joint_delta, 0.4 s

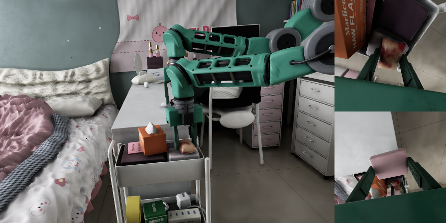R joints 11 -30 66 67 134 128 33, 411 -317 813, 0 0 -100, -100 0 0, 83. L joints -41 17 22 47 33 -104 -7, 419 -122 702, 0 0 -100, -98 -17 0, 50. Torso joints 281. Base. Camera 509 582 1033, -5 -96 -28, -100 7 -7

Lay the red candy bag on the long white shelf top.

R522508500492501499479494 L494468587540569366574497 B500500500
